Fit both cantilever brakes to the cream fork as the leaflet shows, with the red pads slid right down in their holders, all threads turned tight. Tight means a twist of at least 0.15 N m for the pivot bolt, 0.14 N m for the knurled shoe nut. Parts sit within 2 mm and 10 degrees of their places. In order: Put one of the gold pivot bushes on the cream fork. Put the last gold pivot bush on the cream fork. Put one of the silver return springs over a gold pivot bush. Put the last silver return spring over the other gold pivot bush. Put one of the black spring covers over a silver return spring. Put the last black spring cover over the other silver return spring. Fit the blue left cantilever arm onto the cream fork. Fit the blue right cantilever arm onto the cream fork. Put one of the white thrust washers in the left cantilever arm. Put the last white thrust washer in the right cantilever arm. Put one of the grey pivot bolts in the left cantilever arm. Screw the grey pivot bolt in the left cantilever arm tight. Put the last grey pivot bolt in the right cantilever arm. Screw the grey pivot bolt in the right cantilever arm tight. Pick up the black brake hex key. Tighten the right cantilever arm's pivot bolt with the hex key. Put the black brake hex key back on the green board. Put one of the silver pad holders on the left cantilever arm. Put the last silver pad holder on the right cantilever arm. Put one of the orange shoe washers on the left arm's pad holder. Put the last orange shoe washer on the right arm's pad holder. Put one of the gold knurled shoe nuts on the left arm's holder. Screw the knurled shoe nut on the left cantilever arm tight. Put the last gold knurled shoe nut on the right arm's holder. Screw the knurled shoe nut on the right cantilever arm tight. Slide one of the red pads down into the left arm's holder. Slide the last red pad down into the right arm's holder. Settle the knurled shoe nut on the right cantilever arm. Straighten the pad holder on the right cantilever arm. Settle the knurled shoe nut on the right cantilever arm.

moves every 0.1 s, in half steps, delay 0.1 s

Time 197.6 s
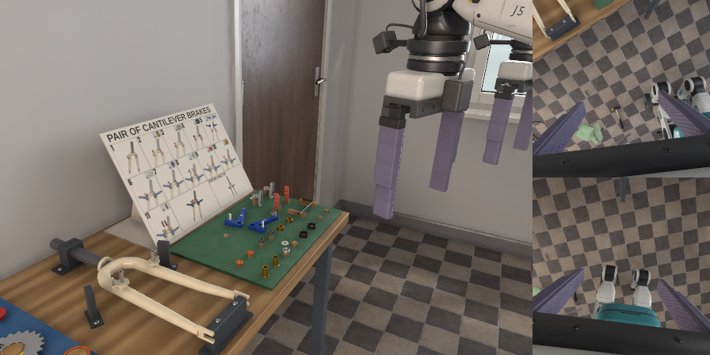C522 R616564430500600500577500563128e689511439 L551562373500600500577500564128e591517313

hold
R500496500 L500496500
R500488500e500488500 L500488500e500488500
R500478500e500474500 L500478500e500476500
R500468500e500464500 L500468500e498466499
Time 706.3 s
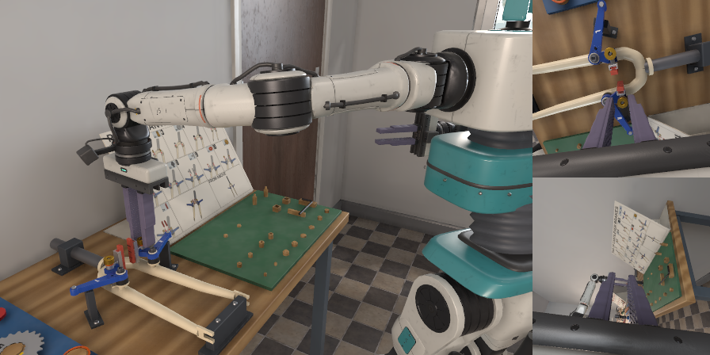C522 R582582527403500477500600500022e719578521 L439609423500600500415500552024e505531388

L498500499500438500500e498504503
L498500499500438500500
L499500502500452500500
L499500504500478500500
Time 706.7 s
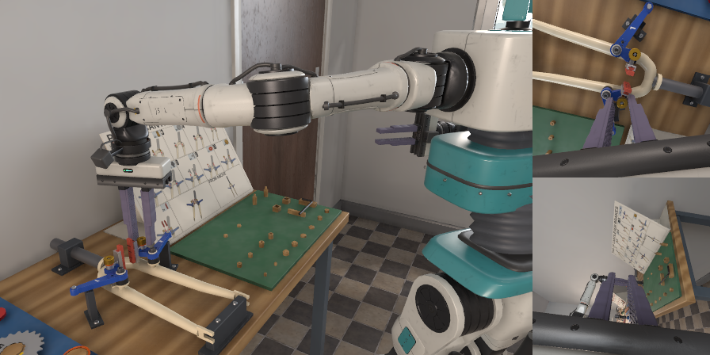C522 R582582527403500477500600500022e719578521 L438609423500600500400500507024e504531388

L499500504
hold
hold
L500500500500500500476
hold
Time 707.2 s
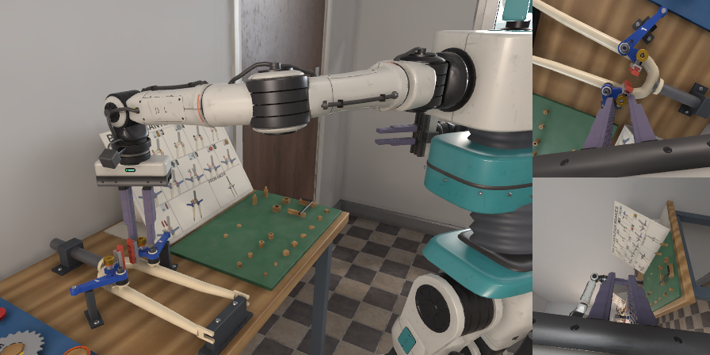C522 R582582527403500477500600500022e719578521 L438609424500600500400500497024e504531389

hold
hold
hold
hold
L502500501500502500500
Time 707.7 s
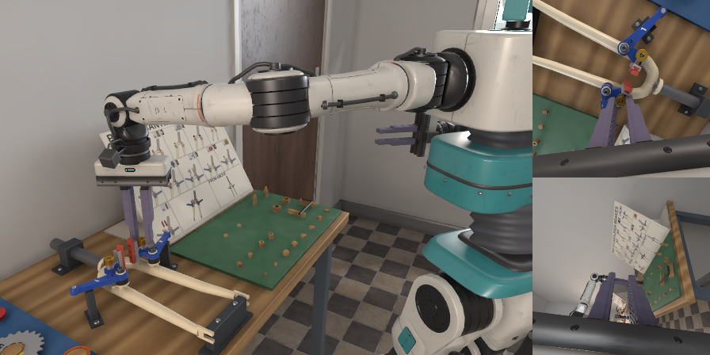C522 R582582527403500477500600500022e719578521 L438609424500600500400500497017e504531389

L503500500500516500500
L503500500501530498500
L502500497501536498500
L501500498498538499500
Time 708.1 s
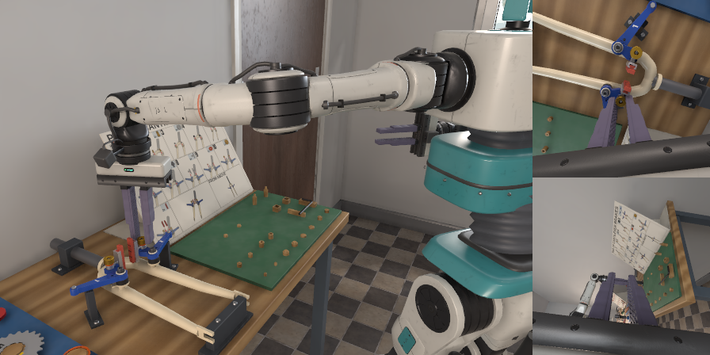C522 R582582527403500477500600500022e719578521 L438609424500600501401500512017e504531388

L503500500498538499500
L503500500500538500500
L503500500500540500500e505506496
L503500500500540500500
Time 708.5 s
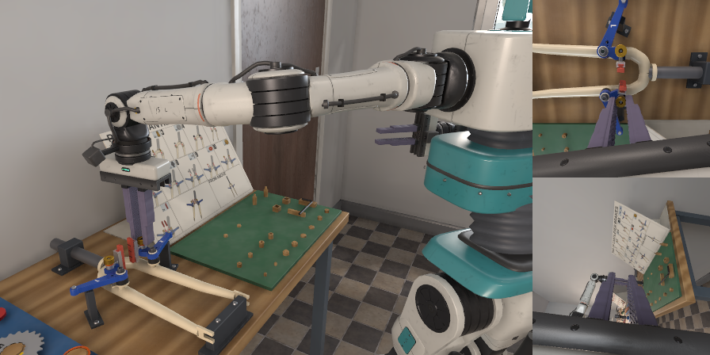C522 R582582527403500477500600500022e719578521 L439609423500600500408500540016e504530388

L503500500500538500500
L504500498498534499500
L503500500500522497500
hold
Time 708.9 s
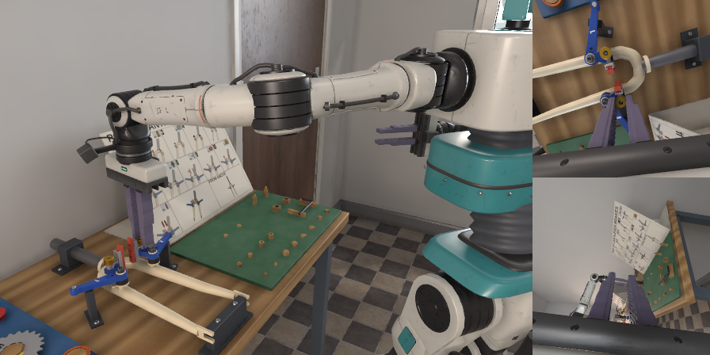C522 R582582527403500477500600500022e719578521 L439609423500600500422500563016e505531388

hold
L503500500500500500510
L503500500500500500508
hold
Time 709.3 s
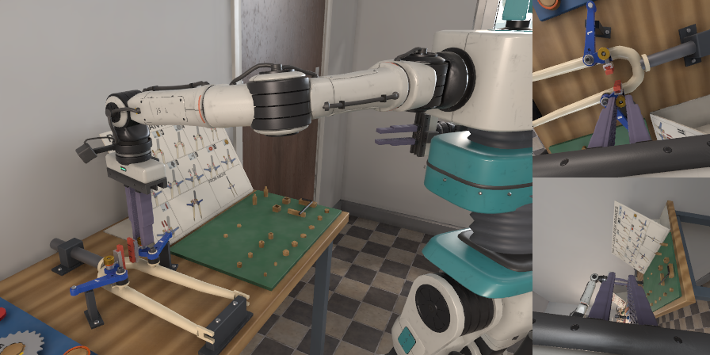C522 R582582527403500477500600500022e719578521 L439609423500600500424500565016e505531388

hold
hold
hold
L500500500500494500500
